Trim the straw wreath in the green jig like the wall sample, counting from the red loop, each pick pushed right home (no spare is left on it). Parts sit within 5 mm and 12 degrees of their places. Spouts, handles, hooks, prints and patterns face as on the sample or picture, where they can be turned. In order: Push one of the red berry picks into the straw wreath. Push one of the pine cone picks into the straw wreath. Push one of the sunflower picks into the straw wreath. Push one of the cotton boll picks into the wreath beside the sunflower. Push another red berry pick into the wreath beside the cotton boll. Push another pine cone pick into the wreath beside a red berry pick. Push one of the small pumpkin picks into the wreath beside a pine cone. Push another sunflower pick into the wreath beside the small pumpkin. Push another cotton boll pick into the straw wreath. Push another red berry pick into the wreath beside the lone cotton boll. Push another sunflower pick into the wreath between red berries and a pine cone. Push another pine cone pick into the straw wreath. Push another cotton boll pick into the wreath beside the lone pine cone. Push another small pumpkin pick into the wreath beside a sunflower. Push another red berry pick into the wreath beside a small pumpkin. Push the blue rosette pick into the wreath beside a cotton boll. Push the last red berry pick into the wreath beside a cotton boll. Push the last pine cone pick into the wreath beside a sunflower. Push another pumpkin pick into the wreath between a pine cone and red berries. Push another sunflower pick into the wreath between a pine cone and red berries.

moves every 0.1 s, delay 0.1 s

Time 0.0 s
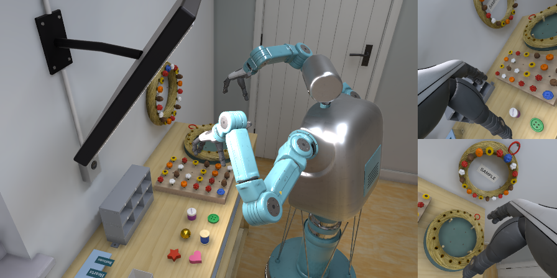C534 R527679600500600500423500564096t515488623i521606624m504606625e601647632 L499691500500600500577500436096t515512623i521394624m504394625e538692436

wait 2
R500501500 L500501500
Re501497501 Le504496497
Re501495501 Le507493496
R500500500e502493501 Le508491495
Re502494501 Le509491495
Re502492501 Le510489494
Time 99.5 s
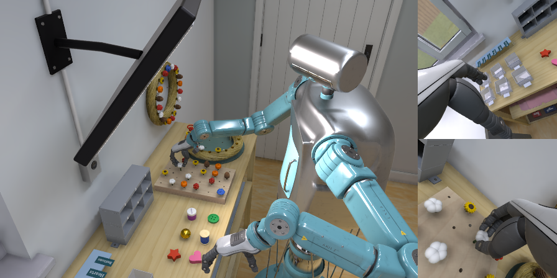C534 R465746565500600500405500532018t515531624i525565625m506564625e556705582 L512691385500600500600500493096t515512623i521394624m504394625e602659357

R504456517500503500500t502523492i497489496m499488495
R508462532500506500500t503524491i497488496m499487495
R511472545500508500500t504528489i497486495m499485493
R514485553500509499500t504529488i498485495m500484493e514489528
R514494555500509499500e517489527
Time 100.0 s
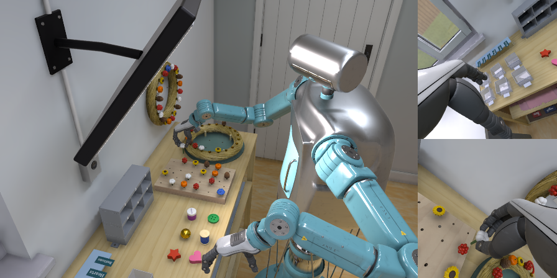C534 R469729583500600500409500542018t515531624i524565625m506564625e559700593 L512691385500600500600500493096t515512623i521394624m504394625e602659357

R514499556501509500500
R514500556501509500500
R514500557500509500500
R514500557500509500500
R514500557501509500500t504530487i497484495
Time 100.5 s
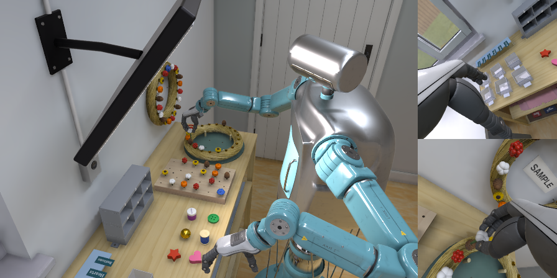C534 R477729615500600500418500558018t515531624i525564625m507564625e569695604 L512691385500600500600500493096t515512623i521394624m504394625e602659357

R514500556501509500500t505532486i497483494m499483492
R514500556500509500500
R515501555500509500500
R514503553500509500500
R512506550501508500500
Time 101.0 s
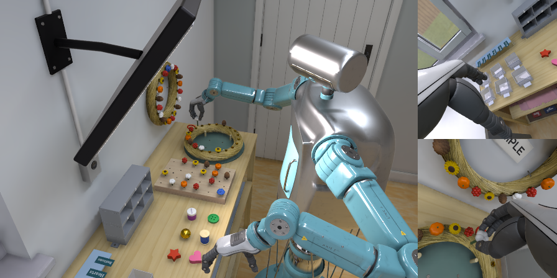C534 R484730641500600500428500569018t515531624i525564625m507564625e573689610 L512691385500600500600500493096t515512623i521394624m504394625e602659357

R510510540
R508513530501502500500
R504513517
R501511507
R500506501500500500500
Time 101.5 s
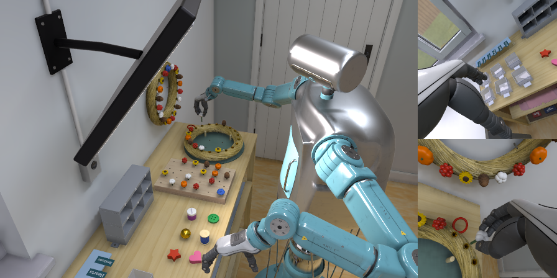C534 R487736655500600500431500572018t515531624i525564625m507564625e572688610 L512691385500600500600500493096t515512623i521394624m504394625e602659357

hold
R500500500
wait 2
R500504500
R501508500
R501511500
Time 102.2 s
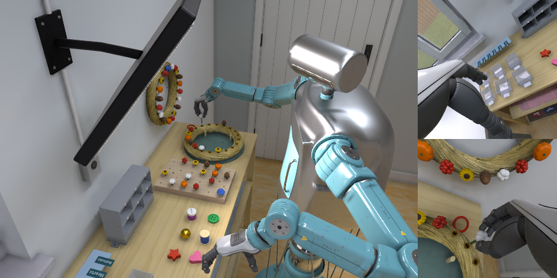C534 R488738655500600500431500572018t515531624i525564625m507564625e572689610 L512691385500600500600500493096t515512623i521394624m504394625e602659357

R501513500t506532486i496483494
R502517499
R502519498
R503521498
R503527498t503533485i497484494m499484493
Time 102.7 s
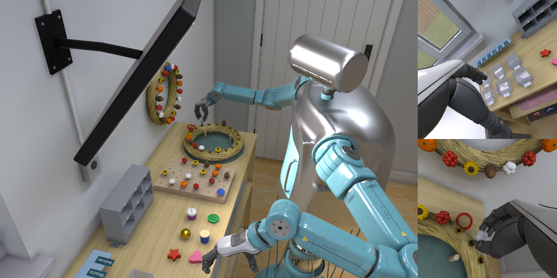C534 R488742655498600501431498572018t516531624i525564625m507564624e572690608 L512691384500600500600500493096t515512623i521394624m504394625e602659357

R504531499
R504532499
R504530499
R504528498
R504524498
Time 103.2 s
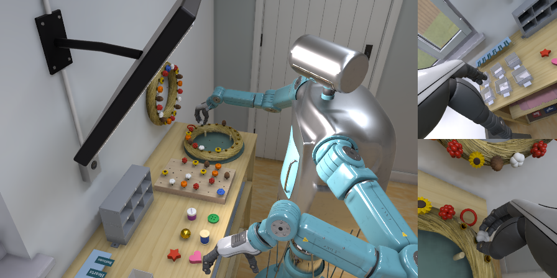C534 R488748655498600501431498572018t512531623i525563624m507565624e571692607 L512691384500600500600500493096t515512623i521394624m504394625e602659357

hold
hold
R502511499t503517495i498493498m499491497
R500503500t500499500i500499500m500499500
R499501500i500501500m500501500
R500501500t500499500i500502500
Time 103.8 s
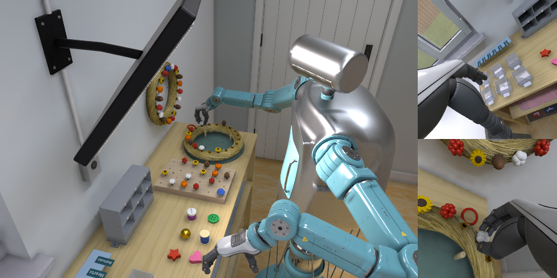C534 R488748655500600500431500572020t512529624i525564625m507565625e571692607 L512691385500600500600500493096t515512623i521394624m504394625e602659357

R500500500t500499500i500502500m500502500
R500497500t500498500i500503500m500502500
R500487499t500497500i500503500m500503500
R499477495i500502500m500503500
R495475479t501497500i499500500m500501500e507496505
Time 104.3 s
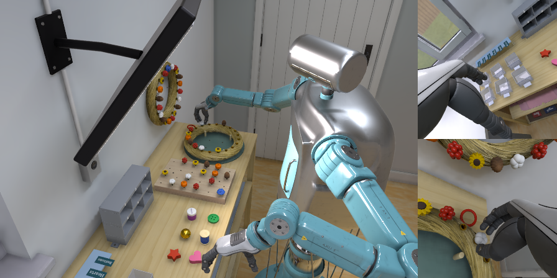C534 R488743654500600500431500572028t512526624i525568625m507570625e572691608 L512691385500600500600500493096t515512623i521394624m504394625e602659357

R490480461500499500500t502498500i499500500
R488489450t503499500i499501500
R487496446499498500500i500501501
R486500445i500501501
R486500445500498500500
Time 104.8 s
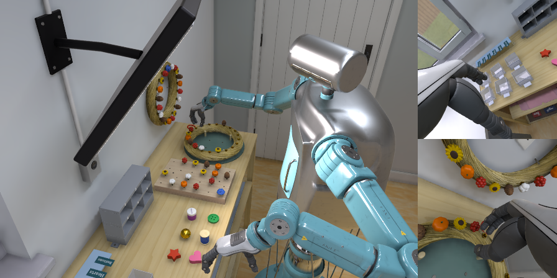C534 R481738629500600500430500571030t515524624i524569625m507570625e572695605 L512691385500600500600500493096t515512623i521394624m504394625e602659357

R486501444m499500501
R486501444500499500500t500500501
R485500445499499500500
R486500445499498500500
R486501445
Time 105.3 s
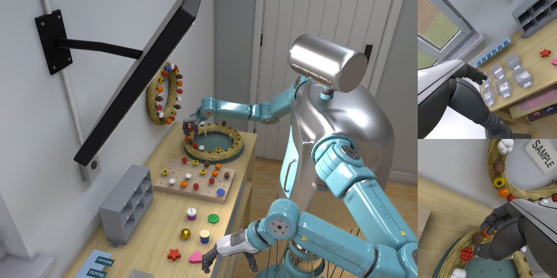C534 R474738600500600500428500569030t515524625i524569626m506570626e564702593 L512691385500600500600500493096t515512623i521394624m504394625e602659357

R486504446500498499500e481507476
R487513452
R490522460500499500500
R494529475
R497529489
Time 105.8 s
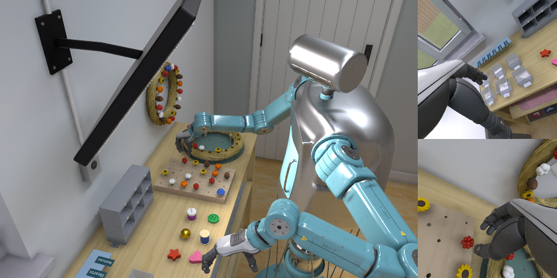C534 R468746578500600500426500568030t515524625i524569626m506570626e557706581 L512691385500600500600500493096t515512623i521394624m504394625e602659357

R500523498
R501514500
R501507500
R500502500
hold
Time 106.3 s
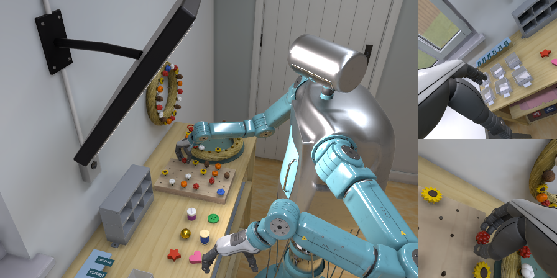C534 R468753577500600500426500568030t515524625i524569626m506570626e558708579 L512691385500600500600500493096t515512623i521394624m504394625e602659357

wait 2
Rt501504500i500496500m500496500
R499499501t501506500i500494500m500494500
Rt500506500i500494500m500494500
R500500500t500506500i500494500m500494500
Rt500502499i499498499m500498499
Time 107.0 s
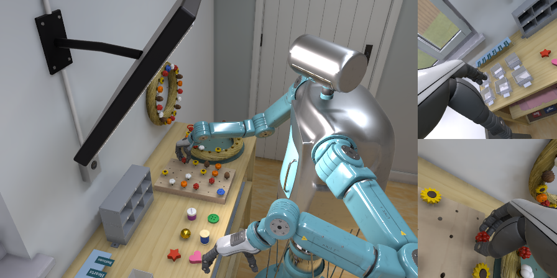C534 R468752577500600500426500568021t515528625i524564626m506564626e558707579 L512691385500600500600500493096t515512623i521394624m504394625e602659357

Rt501515495i498493497m500493496
Rt503528489i498488495m500488493
Rt504535484i498484494m499484492
Rt504534485i497484494m499484493
R500497500
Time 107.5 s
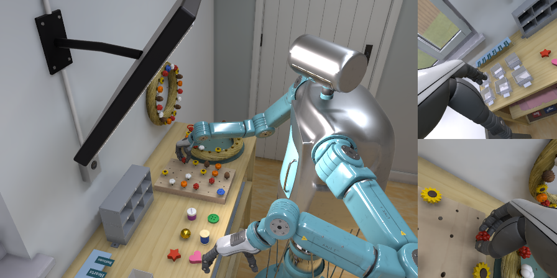C534 R468753577500600500426500568017t516531624i524563625m506563625e558707579 L512691385500600500600500493096t515512623i521394624m504394625e602659357

R500487500t503532486i497483494
R500475501
R501462504500501500500
R504455510500503500500
R509460524500506500500e499488518
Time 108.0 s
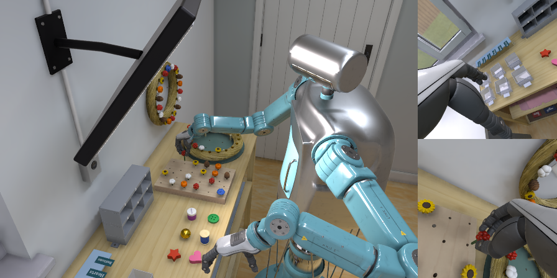C534 R469738579499600500428500569017t516531624i525563625m506563625e556705582 L512691385500600500600500493096t515512623i521394624m504394625e602659357

R514471538500508499500
R517485548500509499500
R518495552500509500500
R518499553500509500500
R519500553500510500500
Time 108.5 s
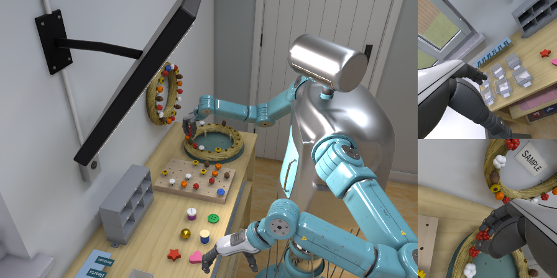C534 R477730603500600500439500579017t516531624i525563625m506563625e563701594 L512691385500600500600500493096t515512623i521394624m504394625e602659357

R519500552500510500500
R519500552501509500500
R519500553501509500500e515490519
R519500553500509500500
R519500553500509500500
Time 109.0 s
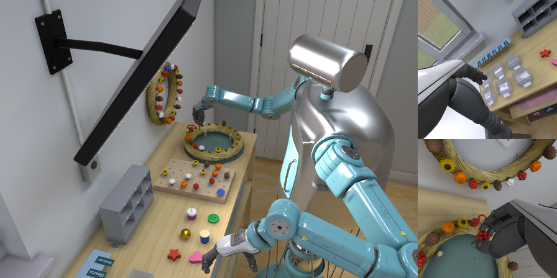C534 R487730631500600500453500588017t516531624i525563625m506563625e571696603 L512691385500600500600500493096t515512623i521394624m504394625e602659357

R518500552500509500500
R518502549501509500500
R516505545501507500500
R513511535501504500500
R509514525500502500500
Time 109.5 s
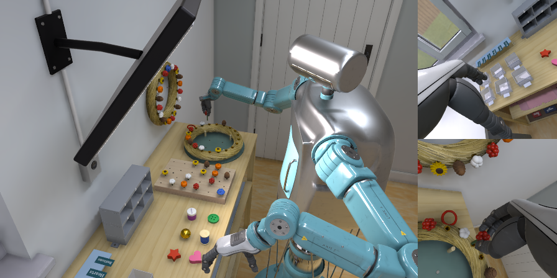C534 R496732655500600500465500594017t516531624i525563625m506563625e574692608 L512691385500600500600500493096t515512623i521394624m504394625e602659357

R505514514
R501510506
R500506501
R500502499
hold
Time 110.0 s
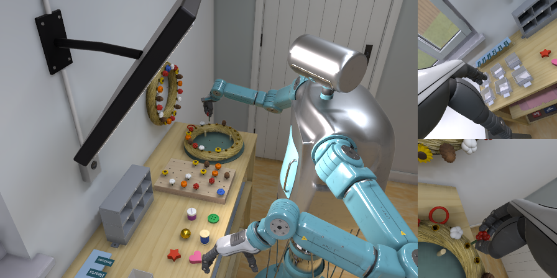C534 R497737658500600500466500594017t516531624i525563625m506563625e574693608 L512691385500600500600500493096t515512623i521394624m504394625e602659357

hold
hold
R499504500
R499507500
R500510500
R500513500
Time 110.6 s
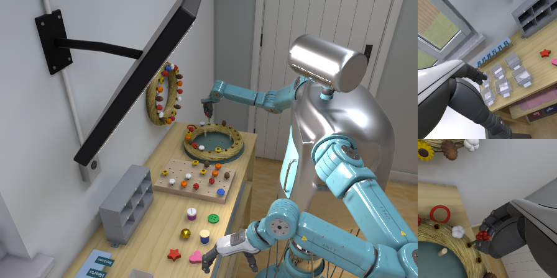C534 R497739658500600500466500594017t516531624i525563625m506563625e574693607 L512691385500600500600500493096t515512623i521394624m504394625e602659357

R501517499
R502519498
R503520498
R503526498
R503530498
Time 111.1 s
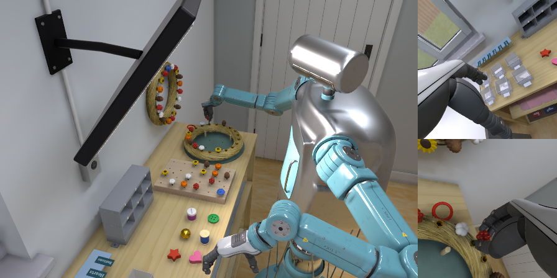C534 R497744658498600501466498594016t516531624i525563625m506563624e573695605 L512691384500600500600500493096t515512623i521394624m504394625e602659357

R503531498
R504530498
R504527498
R504524498
hold
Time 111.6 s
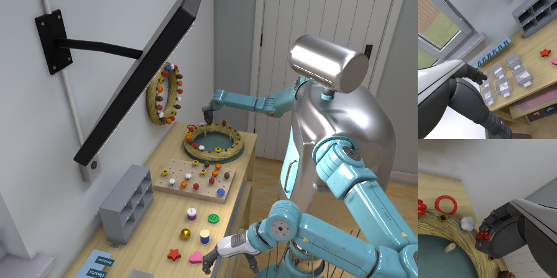C534 R497749658498600501466498594016t516531624i525562625m506563624e573696604 L512691384500600500600500493096t515512623i521394624m504394625e602659357

hold
R501511499t501517494i498492497m500492497
R500503500t500500501i500499500m500499500
R499501500t500499500i500501500m500501500
R500501500t500499500i500502500
R500500500t500500499i500502500m500502500
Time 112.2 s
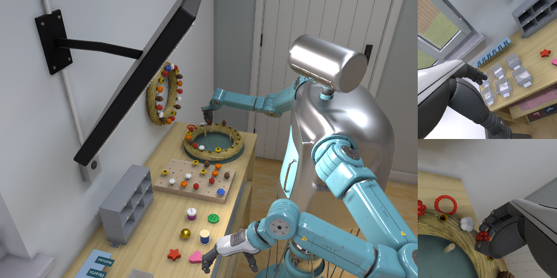C534 R497749658500600500466500594021t515528625i525564625m506564625e572696604 L512691385500600500600500493096t515512623i521394624m504394625e602659357

R500497500t500499499i500503500m500503500
R500487500t500494500i500507500m500507500e503495505
R499478496i499505500m500507500e505493507
R497475481500499500500m500503500
R494479465500497500500
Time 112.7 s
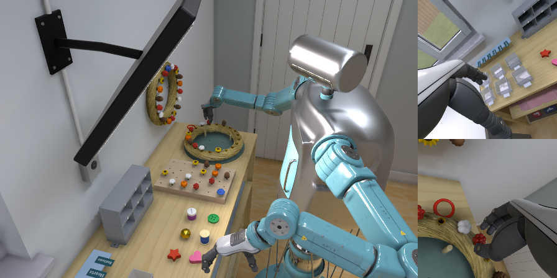C534 R497742655500600500466500594033t515523624i524570625m506572625e574694606 L512691385500600500600500493096t515512623i521394624m504394625e602659357

R491487454500494500500
R490495448500492500500
R490499446499491499500
R490500446499491499500
R490501446499491500500
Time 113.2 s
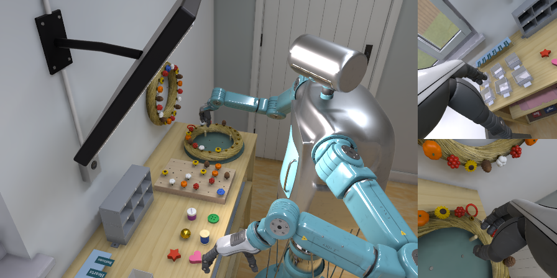C534 R492738631500600500455500589033t515522624i524570625m506571625e576700601 L512691385500600500600500493096t515512623i521394624m504394625e602659357

R490501446500491500500
R490500447500491500500e493509488
R489500447500491500500e491508488
R490501446499491500500
R490501446499490500500
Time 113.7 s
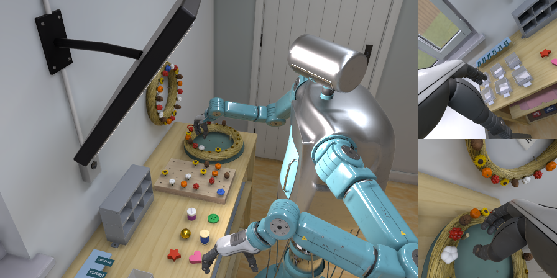C534 R487738603500600501441499581033t515522624i524570625m506571625e572705594 L512691385500600500600500493096t515512623i521394624m504394625e602659357

R490502446500490500500
R490505448500491500500
R491514455499494500500
R493524464499496500500
R496528479
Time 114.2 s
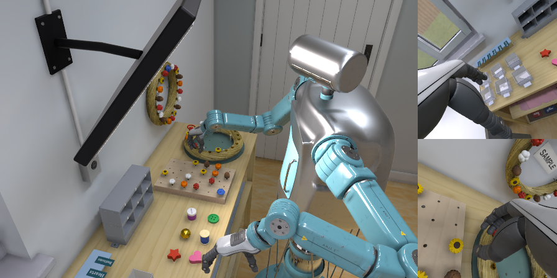C534 R482742577500600500430500571033t515522624i524570625m506571625e567710583 L512691385500600500600500493096t515512623i521394624m504394625e602659357

R499527491500499500500
R500521498
R500514500e502500500
R500506501e500498502
hold
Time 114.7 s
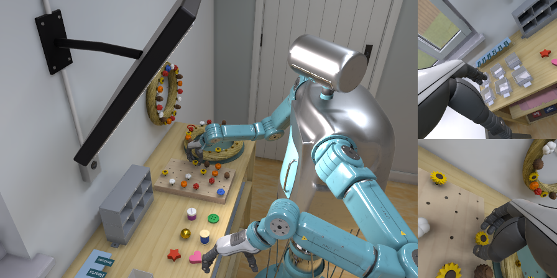C534 R481753573500600500429500570033t515522624i524570625m506571625e568712581 L512691385500600500600500493096t515512623i521394624m504394625e602659357

hold
Rt500502500i500498500m500499500
R501499500t500505500i500496500m500496500
Ri500496500
Rt500504500i500496500m501496500
Rt500504500i500496500m501496500
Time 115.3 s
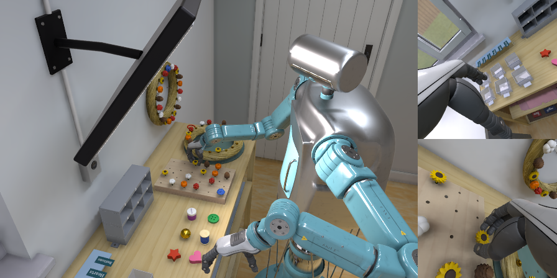C534 R481753573500600500429500570026t515526624i524567625m506568625e569712581 L512691385500600500600500493096t515512623i521394624m504394625e602659357

Rt500499500i500501500m500496501
R500501500t500506499i499498500m500499500
Rt501519494i498491497m499494497
R500500500t503531488i498485495m499488494
R500497500t502523492i499488496m499490495
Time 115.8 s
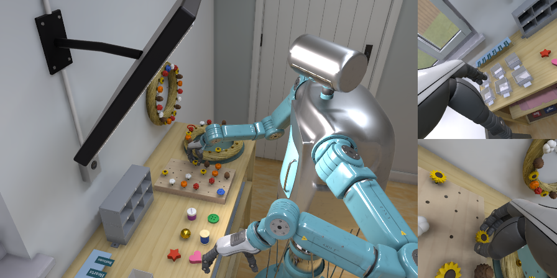C534 R481753573500600500429500570022t515528624i523566625m506566625e569712581 L512691385500600500600500493096t515512623i521394624m504394625e602659357

R500487500t502523492i499487496m500489496
R500475501t502523492i498487496
R501461503500502500500
R503455509500504500500
R508464525500506499500t503525491m499487495
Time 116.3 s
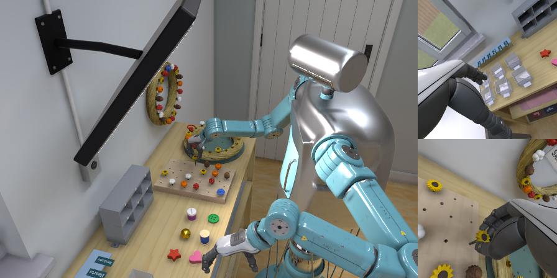C534 R482738575499600500431499572021t515529624i524565625m506566625e566710583 L512691385500600500600500493096t515512623i521394624m504394625e602659357

R513478542500508499500t503528489i497485495m499486494
R516491552500509500500t503530488i497484495m499485494e516491526
R516497554500509500500
R516500554500509500500
R516500554500509500500t503531487i498483494m500485493
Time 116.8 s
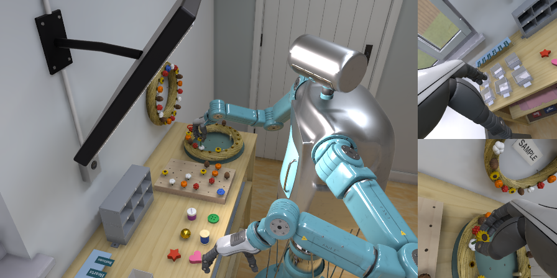C534 R489732597500600500441500581021t515529624i523565625m505565625e573705594 L512691385500600500600500493096t515512623i521394624m504394625e602659357

R517500554501509500500t502525491i498487496m500488495
R517500554501509500500t502522493i498488497m500489496
R517500554500509500500
R517500554500509500500i499488496e512487516
R516500554501510500500
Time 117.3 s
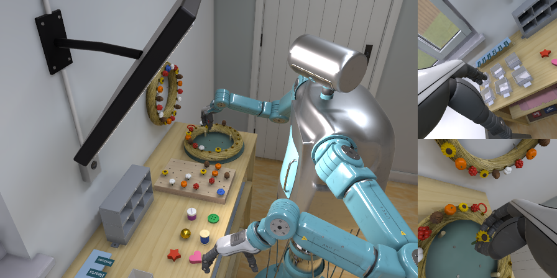C534 R498732626500600499455500589021t515529624i523565626m506565625e581700603 L512691385500600500600500493096t515512623i521394624m504394625e602659357

R516500554501509500500
R516500552500508500500t502525491i498488496m500489495
R515501548500507500500t502523492i498490497
R512506538501505500500t502525491i497489496m500488495
R509510528t503528490i497487496m500487495
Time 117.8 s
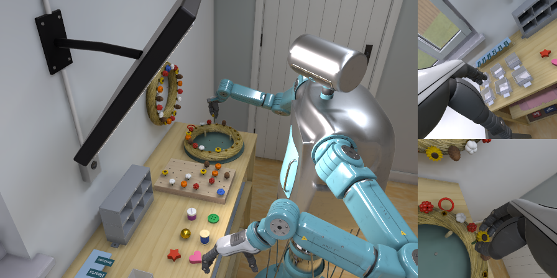C534 R506733652500600499469501595021t515529624i525564625m505565625e584695608 L512691385500600500600500493096t515512623i521394624m504394625e602659357

R505511516t503531487i497485495m500485494
R502509507t504532486m500484493
R501506502i497484494
Rt503531487
hold
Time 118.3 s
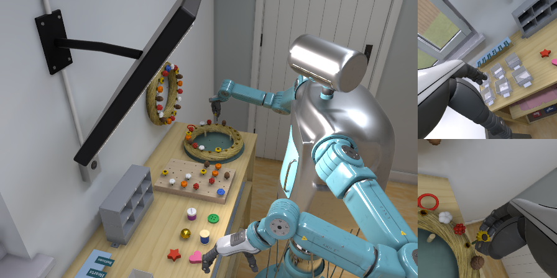C534 R508737659500600500469500595020t516530624i524564625m505566625e584695608 L512691385500600500600500493096t515512623i521394624m504394625e602659357

hold
R499503499
R498507498
R498510498
R499512499
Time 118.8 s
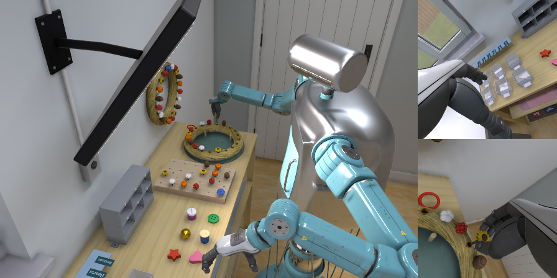C534 R507740658500600500469500595020t516530624i524564625m505566625e583696607 L512691385500600500600500493096t515512623i521394624m504394625e602659357

R501516499
R503519498
R503520498
R503526498t503532486m500485494
R503530499
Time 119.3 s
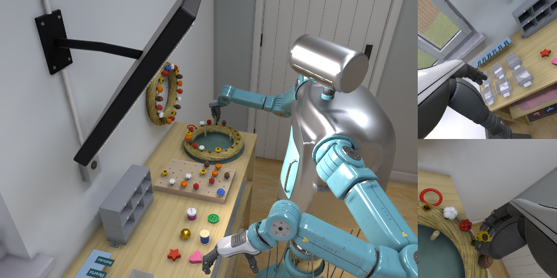C534 R507744658498600502469498595020t516530624i524564625m505565624e583697605 L512691384500600500600500493096t515512623i521394624m504394625e602659357

R504531498
R504530498
R504528497
R504524497
hold
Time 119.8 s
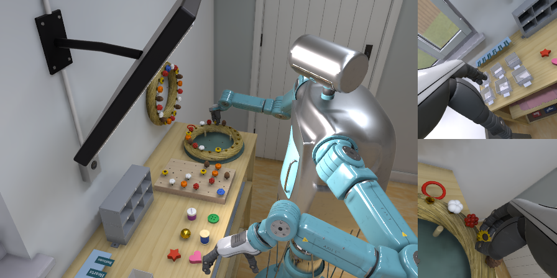C534 R507750658498600502469497595020t516530624i524564625m505565624e583699604 L512691384500600500600500493096t515512623i521394624m504394625e602659357

hold
R502511499t501517495i499492498m500492498
R500503500t500499500i500499500m500499500e498497503
R499501500i500501500m500501500e498496503
R499501499t500499500i500502500e499498502
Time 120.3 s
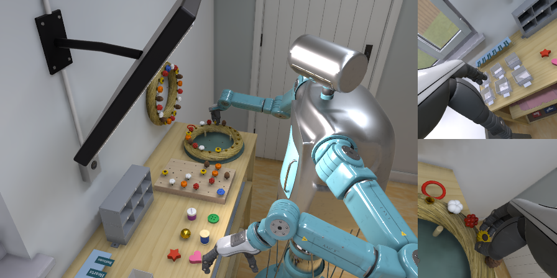C534 R507749658500600501469499595023t515527624i524565625m505566624e583698605 L512691385500600500600500493096t515512623i521394624m504394625e602659357

R500500499t500499500i500502500m500502500
R500497499t500498500i500503500m500502500
R500487500t500497500i499503500m500503500
R500477497t500498500
R497473481500498500500t500498500i500501500
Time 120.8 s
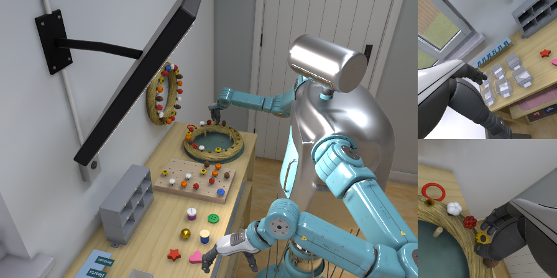C534 R507743656500600501469499595030t515525624i523569625m505571625e583697606 L512691385500600500600500493096t515512623i521394624m504394625e602659357

R495477463499496500500t500498500i500501500m501500500
R493486451499492500500
R493494446500489499500
R492499444500487499500m500500501
R492501444499487500500
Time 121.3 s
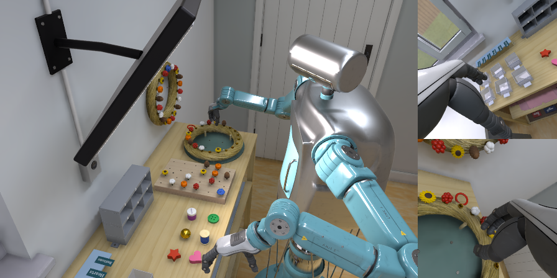C534 R504738633500600501455500589032t515523624i524570625m506571625e587701603 L512691385500600500600500493096t515512623i521394624m504394625e602659357

R492501445499487500500i500501500e501508492
R492501444500488500500e498507492
R492500444500488500500
R492500444499487500500
R492500445499487500500
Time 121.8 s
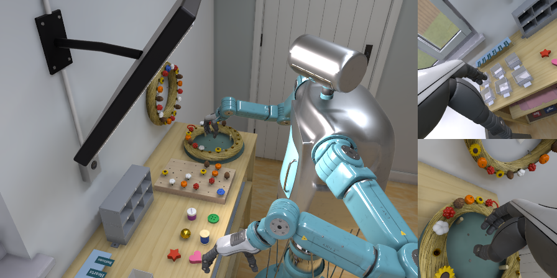C534 R500738604500600500436499577033t515523624i524571625m506571626e586705598 L512691385500600500600500493096t515512623i521394624m504394625e602659357

R491501445499487500500
R491502445499487500500
R492504446500488500500
R494513452500491500500
R495522461500494500500e493509482
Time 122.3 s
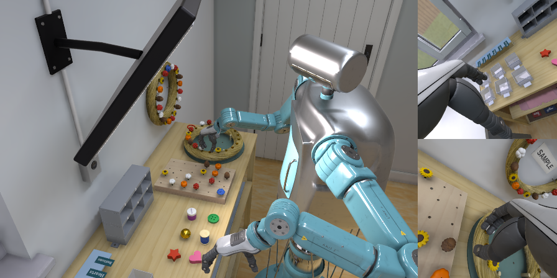C534 R495740576500600500421499562033t515523624i524571625m506571626e580711588 L512691385500600500600500493096t515512623i521394624m504394625e602659357

R497528476e499506488
R498528489499499500500
R500522497
R500514500
R500507501
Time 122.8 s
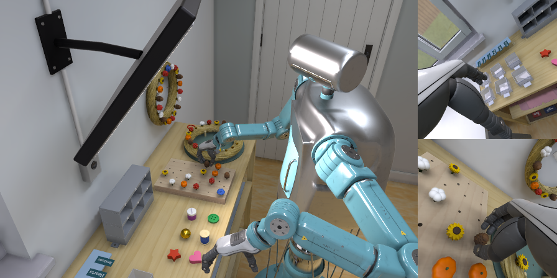C534 R494752569500600500420500560033t515523624i524571625m506571626e581713584 L512691385500600500600500493096t515512623i521394624m504394625e602659357

hold
hold
hold
R500499500t500504501i500496501m500495500
R500499501
Rt500504500i500495500m500494500
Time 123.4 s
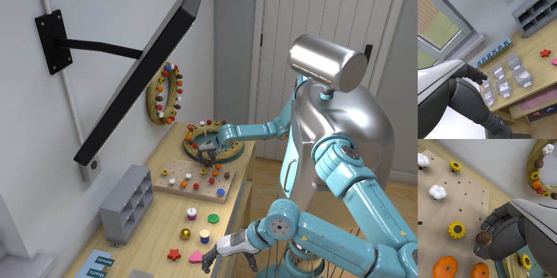C534 R495752569500600500420500560027t515526625i524568626m506567626e581713584 L512691385500600500600500493096t515512623i521394624m504394625e602659357

Rt500505500i500493500m500494500
Rt500505500i500493500m500494500
Rt499500500i500494500m500499500
Rt500507498i500496498m500496498
Rt502521493i499491496m500491495
